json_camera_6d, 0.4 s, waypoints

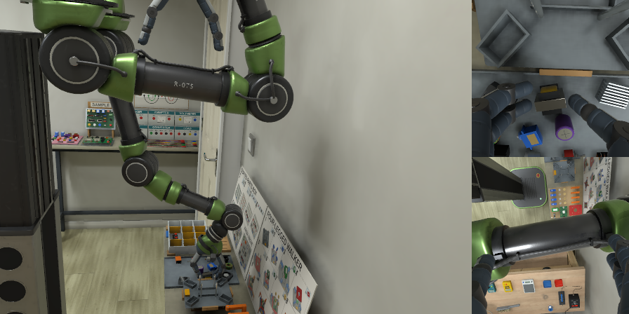R -107 -232 736, -8 95 30, 98 2 20, 126, tips 0 -75 146, 12 74 147, -12 74 147. L -99 413 1312, -8 95 30, -99 -3 -15, 41, tips 0 30 145, 12 -28 147, -12 -28 147. Base. Camera 1625, 8 -95 -30
{"right": {"position": [-0.107, -0.232, 0.736], "rotation": [-0.185, -0.306, 0.934, 0.980, 0.020, 0.200], "gripper": 0.126, "thumb": [0.000, -0.075, 0.146], "index": [0.012, 0.074, 0.147], "middle": [-0.012, 0.074, 0.147]}, "left": {"position": [-0.099, 0.413, 1.312], "rotation": [0.134, 0.309, -0.942, -0.988, -0.034, -0.151], "gripper": 0.041, "thumb": [0.000, 0.030, 0.145], "index": [0.012, -0.028, 0.147], "middle": [-0.012, -0.028, 0.147]}, "base": [0.000, 0.000, 0.000]}

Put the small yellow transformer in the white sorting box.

{"right": {"position": [-0.106, -0.232, 0.736], "rotation": [-0.185, -0.306, 0.934, 0.980, 0.019, 0.200], "gripper": 0.126, "thumb": [0.000, -0.075, 0.146], "index": [0.012, 0.074, 0.147], "middle": [-0.012, 0.074, 0.147]}, "left": {"position": [-0.099, 0.413, 1.312], "rotation": [0.134, 0.308, -0.942, -0.988, -0.034, -0.151], "gripper": 0.027, "thumb": [0.000, 0.023, 0.145], "index": [0.012, -0.020, 0.147], "middle": [-0.012, -0.020, 0.147]}, "base": [0.000, 0.000, 0.000]}
